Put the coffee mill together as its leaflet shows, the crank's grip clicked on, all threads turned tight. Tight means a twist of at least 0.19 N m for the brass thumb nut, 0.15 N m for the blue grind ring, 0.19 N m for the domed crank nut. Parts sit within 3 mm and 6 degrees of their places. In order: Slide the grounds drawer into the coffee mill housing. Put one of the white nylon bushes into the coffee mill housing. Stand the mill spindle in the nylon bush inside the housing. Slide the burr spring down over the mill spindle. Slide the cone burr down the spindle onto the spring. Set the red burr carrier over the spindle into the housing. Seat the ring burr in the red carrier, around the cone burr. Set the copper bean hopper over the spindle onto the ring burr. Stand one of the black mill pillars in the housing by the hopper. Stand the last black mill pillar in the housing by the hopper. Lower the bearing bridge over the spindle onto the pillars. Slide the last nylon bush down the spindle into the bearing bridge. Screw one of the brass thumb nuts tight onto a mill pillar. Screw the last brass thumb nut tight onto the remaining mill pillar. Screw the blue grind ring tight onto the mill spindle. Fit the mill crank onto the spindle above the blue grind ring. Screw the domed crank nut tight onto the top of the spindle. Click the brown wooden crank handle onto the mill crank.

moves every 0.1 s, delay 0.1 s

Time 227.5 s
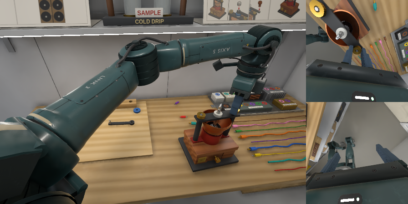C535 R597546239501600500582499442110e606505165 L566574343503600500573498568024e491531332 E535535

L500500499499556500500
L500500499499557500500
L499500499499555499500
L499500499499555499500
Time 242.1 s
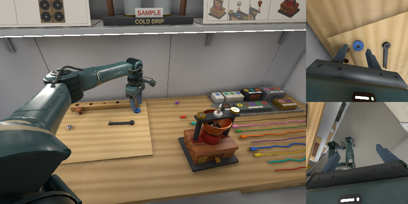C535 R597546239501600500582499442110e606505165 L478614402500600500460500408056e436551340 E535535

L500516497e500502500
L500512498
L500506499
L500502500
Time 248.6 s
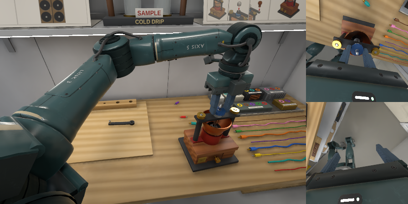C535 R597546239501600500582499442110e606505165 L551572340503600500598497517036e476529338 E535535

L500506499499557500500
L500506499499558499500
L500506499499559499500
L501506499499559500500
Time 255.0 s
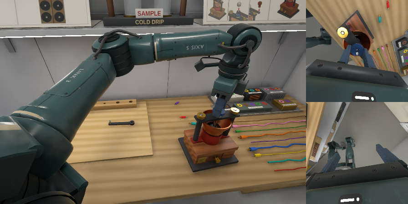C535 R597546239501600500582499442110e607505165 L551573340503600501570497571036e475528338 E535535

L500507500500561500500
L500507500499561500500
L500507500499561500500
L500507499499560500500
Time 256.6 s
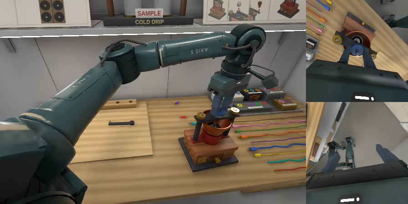C535 R597546239501600500582499442110e607505165 L551573340498600501408499461036e479533338 E535535

L499507499499561502500
L499507500499561501500
L499507500499560501500
L499506500499560501500
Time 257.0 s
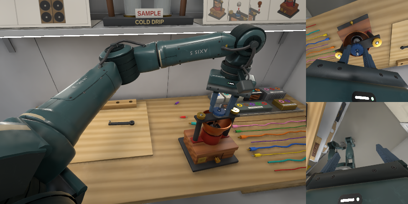C535 R597546239501600500582499442110e607505165 L551573340500600503412498548036e478534338 E535535

L500504500500560501500
L500501500500556501500
L500500500500536501500
L499500500500513501500
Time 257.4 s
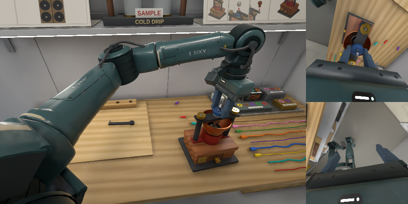C535 R597546239501600500582499442110e606505165 L551573340501600503478497597036e477534338 E535535

hold
hold
L500500500500475500510e501495499
L499500500500451500500
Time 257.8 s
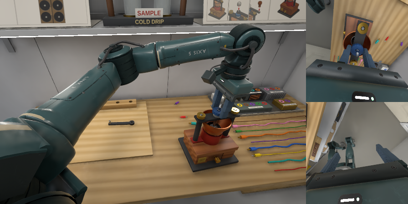C535 R597546239501600500582499442110e606505165 L551573340501600503476497597036e477534338 E535535

L499500500500441501500
L500500500500440501500
L500500500501440500500
L500500499501440500500
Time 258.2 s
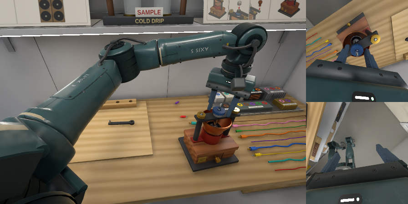C535 R597545239501600500582499442110e606505165 L551573340498600502411497545046e478532338 E535535

L500500499500440500500
L500500500500441500500
L500500500501441500500
L500500499501440501500
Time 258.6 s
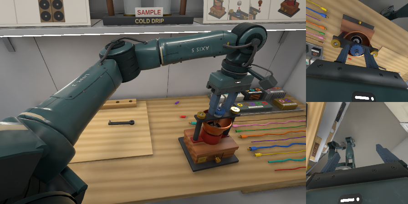C535 R597545239501600500582499442110e606505165 L551573340497600500409497459046e479532338 E535535

L500501499500440500500
L500501500500441500500
L500500500500440500500
L501500500501440501500
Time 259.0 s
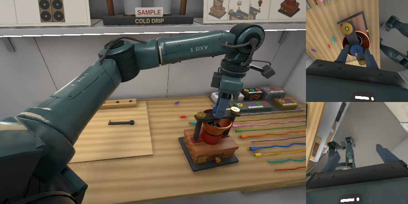C535 R597545239501600500582499442110e606505165 L551573340498600497474497404046e478532338 E535535

L500500500501440501500
L500500500500440500500
L500500500500441500500
L501500500501440500500e496492500
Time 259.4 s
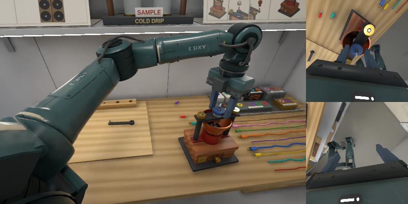C535 R597545239501600500582499442110e606505165 L551573340501600497559497419046e477531338 E535535

L501500500501441500500
L500500500500440500500
L500500501500440501500
L500500501500440501500
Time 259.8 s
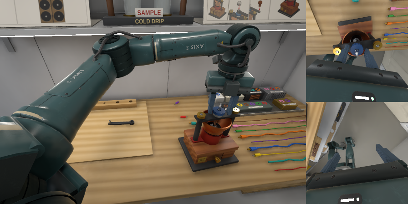C535 R597546239501600500582499442110e606505165 L551573340503600498600497494046e475529338 E535535

L500500500501440500500
L500500500501441500500
L500500501500441501500
L500500500500444501500
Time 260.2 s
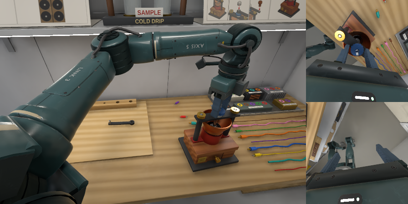C535 R597546239501600500582499442110e606505165 L551573340503600502568497573046e475527338 E535535

L500500500500465500500
hold
L500500500500498500500
L500500500
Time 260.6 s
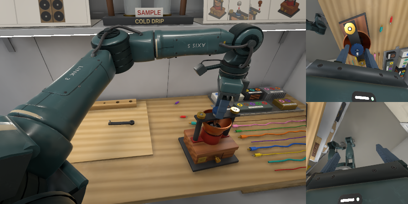C535 R597546239501600500582499442110e606505165 L551573340502600502531497595046e476526337 E535535

hold
L500500500500501500460
L500500500500500500460
L500500500500500500460
L500500500500500500463
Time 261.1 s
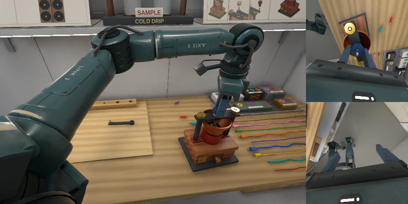C535 R597546239501600500582499442110e606505165 L551573340502600502531497595037e476526337 E535535

L500501500500504500500
L500503500500525500500
L500506500499547500500
L500507500499557500500
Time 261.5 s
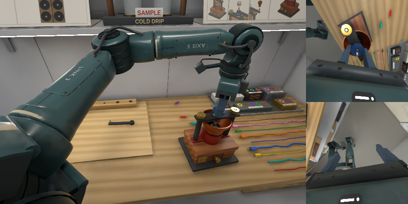C535 R597546239501600500582499442110e606505165 L551573340503600502554497584036e476526338 E535535

L500507500499560500500
L500507500499560500500
L500507499499560500500
L500507499499561499500
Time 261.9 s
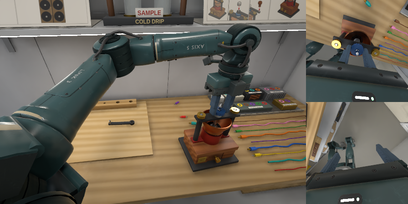C535 R597546239501600500582499442110e606505165 L551573340503600499599497513036e476529338 E535535

L500507500499560499500
L500507500499561500500
L500507499499560500500
L500507499499560500500
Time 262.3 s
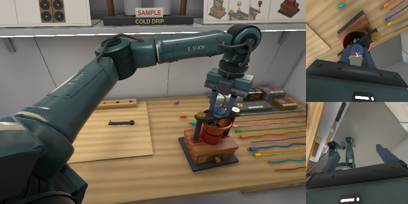C535 R597546239501600500582499442110e606505165 L551573340501600498565498424036e477531338 E535535

L500507499499561500500
L500507499498561500500
L500507499498561500500
L500507499498561500500
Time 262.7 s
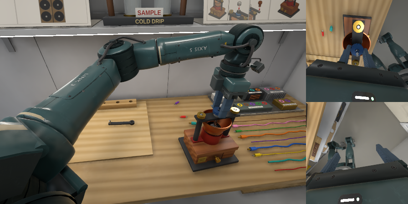C535 R597546239501600500582499442110e606505165 L551573340499600498494498400036e478532338 E535535

L500506499498561500500
L499506499499561501500e500502500
L499506499499561501500e500501500
L499507499499561501500e500501500
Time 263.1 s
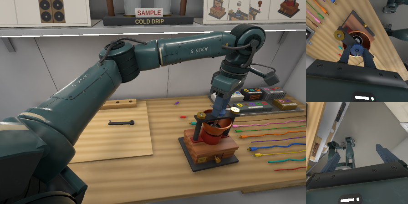C535 R597546239501600500582499442110e606505165 L551573340498600500418499442036e478533338 E535535

L500507499499560501500
L500506499499561501500
L500507499499561501500
L499507499499561501500
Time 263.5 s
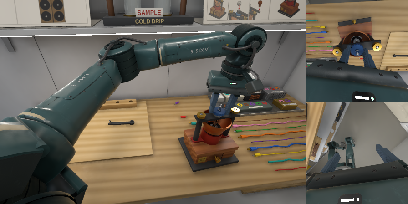C535 R597546239501600500582499442110e606505165 L551573340499600503404498527036e478532338 E535535

L499506500499559501500
L500503500499560501500
L500501500499556501500
L500500500500536501500
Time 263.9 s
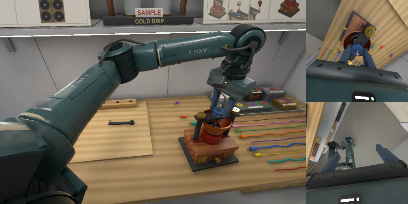C535 R597546239501600500582499442110e606505165 L551573340500600503459497591036e478533338 E535535

L499500500500513500500
hold
hold
hold
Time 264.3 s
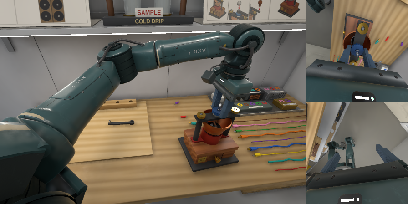C535 R597546239501600500582499442110e606505165 L551573340501600503479497598036e477533338 E535535

L500500500500476501510
L500500500500451501500
L500500500500441500500
L499500500501440500500
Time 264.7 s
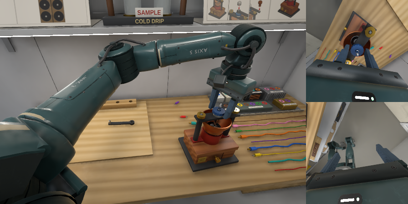C535 R597546239501600500582499442110e606505165 L551573340499600503430497571046e478533338 E535535

L499500499501441501500
L500500499500440500500
L500500499500441500500
L500500500500440500500
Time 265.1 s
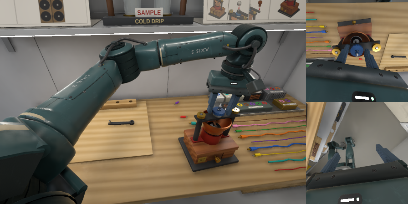C535 R597546239501600500582499442110e606505165 L551573340497600501400497502046e479533338 E535535

L500500500501441500500
L500500500501440500500
L500500499500440501500e499496500
L501500499500440501500
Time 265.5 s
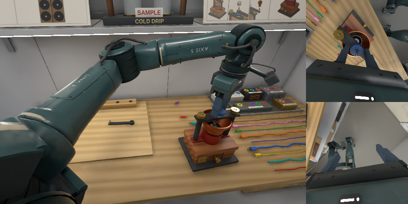C535 R597546239501600500582499442110e606505165 L551573340497600499435497424046e479532338 E535535

L501500500501440500500
L500501500501440500500
L500500500500441500500
L501500500500441500500
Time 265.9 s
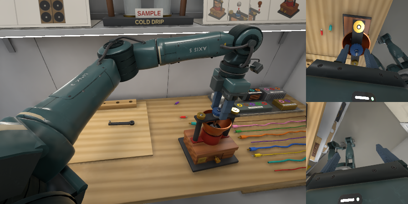C535 R597546239501600500582499442110e607505165 L551574340499600497518497402046e478532338 E535535

L500500500501440501500
L500500500501440501500
L500500500500440500500
L500500501500441500500e495494500
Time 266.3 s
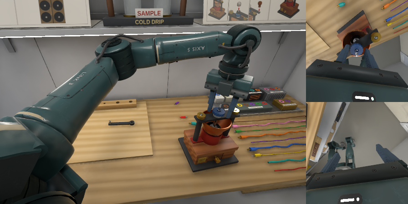C535 R597546239501600500582499442110e606505165 L551574340502600498587497451046e476531338 E535535

L500500501501440501500
L501500500501440501500
L501500500500440500500
L500500500500440500500
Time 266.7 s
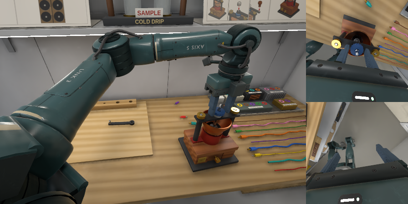C535 R597546239501600500582499442110e606505165 L551573340503600500593497537046e475528338 E535535

L499500501500440500500
L500500500501445500500
L500500500501465501500
L500500500500487501500
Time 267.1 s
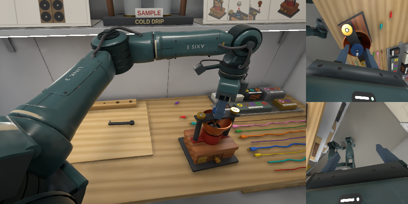C535 R597546239501600500582499442110e606505165 L551573340502600503536497593046e475526338 E535535

hold
hold
L500500500500500500460
L500500500500500500460
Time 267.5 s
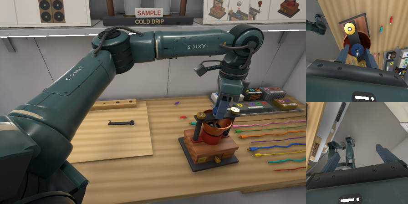C535 R597546239501600500582499442110e606505165 L551573340502600502532497595046e476526337 E535535

L500500500500500500460
hold
L500501500500504499500
L500503500500523499500
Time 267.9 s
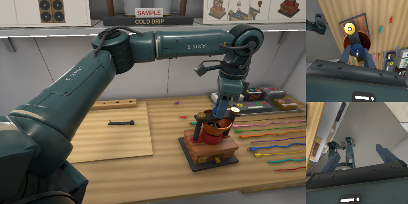C535 R597546239501600500582499442110e606505165 L551573340502600502532497595037e476526337 E535535

L500506500500544500500
L500507500500555500500
L500507500499556500500
L500507500499556500500
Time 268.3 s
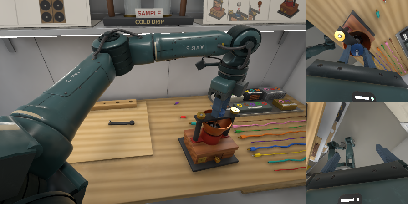C535 R597546239501600500582499442110e607505165 L551574340503600501582497557037e475528338 E535535

L500507499499556500500
L500507499499556500500
L500507500499557500500
L500507500499557500500
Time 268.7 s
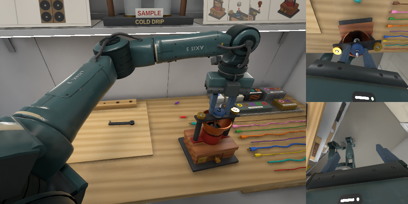C535 R597546239501600500582499442110e607505165 L551574340503600499598497479037e476530338 E535535

L500507499499558500500
L500507499499557500500
L500507499499557500500e502503500
L500507499498557500500e502501499
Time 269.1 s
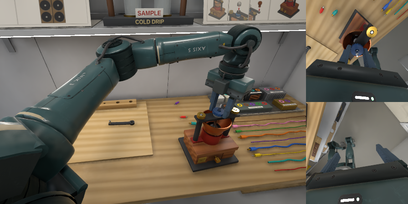C535 R597546239501600500582499442110e607505165 L551574340500600498541498409037e477531338 E535535

L500507499498557500500e502505500
L500506499498557500500e503506500
L500506499498556500500
L500506499498556500500
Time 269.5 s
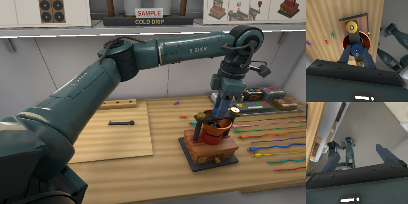C535 R597546239501600500582499442110e607505165 L551574340499600499470498405037e478531338 E535535

L500506499498557501500
L499506499499558501500
L499506499499557501500
L499507499499556501500
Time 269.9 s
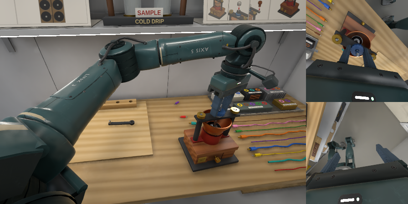C535 R597546239501600500582499442110e606505165 L551573340498600501409498458037e479532338 E535535

L499507499499557501500
L500507499499557501500
L500506499499558501500
L499504500499556501500
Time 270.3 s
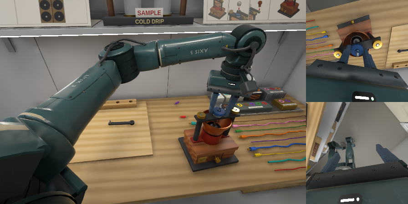C535 R597546239501600500582499442110e606505165 L551574340499600503408498539037e478533338 E535535

L499501500499553501500
L499500500499534501500
L500500500500512501500
hold
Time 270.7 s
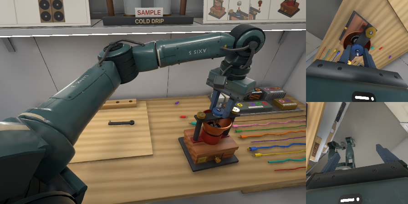C535 R597546239501600500582499442110e606505165 L551573340500600503447498585037e477533338 E535535

hold
L500500500500511500500
L500500500500521500500
L499500500500516500500
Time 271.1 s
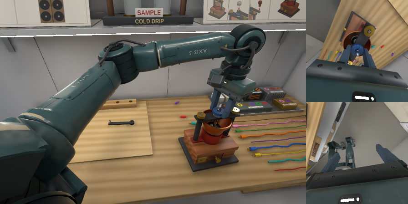C535 R597546239501600500582499442110e606505165 L551573340500600503457497590037e478533338 E535535

hold
hold
L500500500
L500500500500496501523
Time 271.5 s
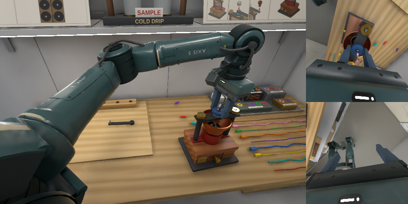C535 R597546239501600500582499442110e606505165 L551573340501600503465497594037e477534338 E535535

L500500500500475501500
L500500500500453500500
L499500500501442500500
L499500500501441500500
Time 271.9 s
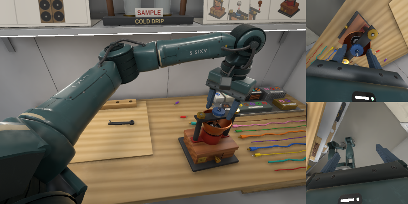C535 R597546239501600500582499442110e606505165 L551573340498600503420497560060e478533338 E535535

L500500500500441500500e501495499
L500500500500441500500
L500500500500439500500
L500501500500440501500
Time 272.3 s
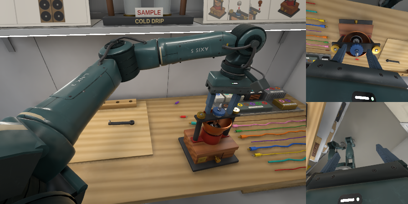C535 R597546239501600500582499442110e606505165 L551573340497600501401497487060e478532338 E535535

L500501500500440501500
L500500499501441500500
L500500500501441500500
L500500500501440500500
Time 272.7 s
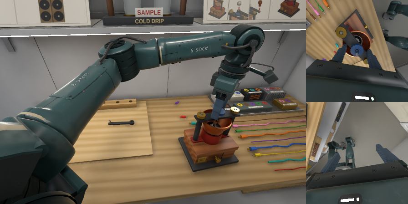C535 R597546239501600500582499442110e606505165 L551573340498600498447497415060e478531338 E535535

L500500500500440500500
L500500500500440500500
L500500500500440501500
L500500500500441501500
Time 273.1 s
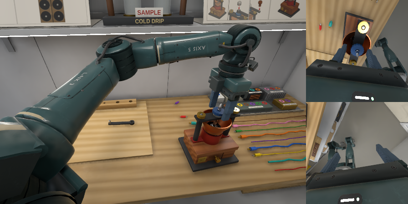C535 R597546239501600500582499442110e606505165 L551574340500600497532497405060e477531338 E535535

L500500501501441501500
L500500501501441500500
L500500501501440500500
L500500500500440500500e497493500
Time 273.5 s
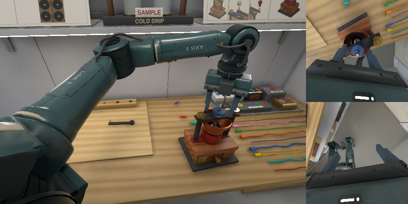C535 R597546239501600500582499442110e606505165 L551573340503600499597497476060e475530338 E535535

L500500500500441500500
L500500501500445501500
L500500501500465501500
L500500500500487500500
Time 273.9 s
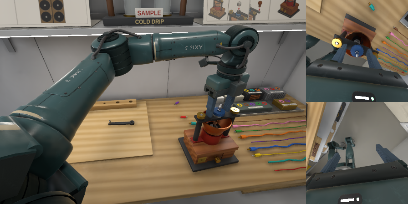C535 R597546239501600500582499442110e606505165 L551574341503600500590497544060e475528338 E535535

L500500500
hold
hold
R501500500500501500500
R503501501501504500500
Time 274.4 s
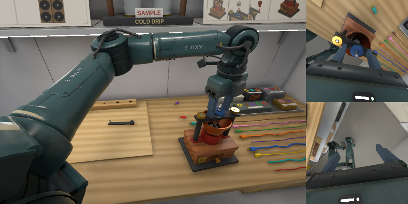C535 R597546239501600500582499442110e606505165 L551574341503600500587497549060e475528338 E535535

R506503501503507500500
R510504501504510500500
R513505502505514500500
R515507503507518500500e501513490
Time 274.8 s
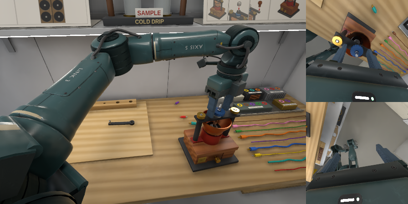C535 R600547239501600505574502433110e607507163 L551574341503600500587497549060e475528338 E535535

R518509504508522501500e501516489
R520510505509525502500e503521489
R521512507510526502500e505525490
R522515509511528503500e505527491
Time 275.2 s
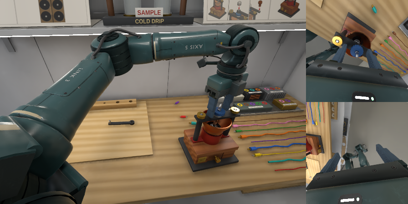C535 R608551241503599517547513413110e608514159 L551574341503600500587497548060e475528338 E535535

R522517511512530505500e506531493
R521518514512531507500e507533496
R519519518513531508500e507533500
R517520522513531509500e508535503
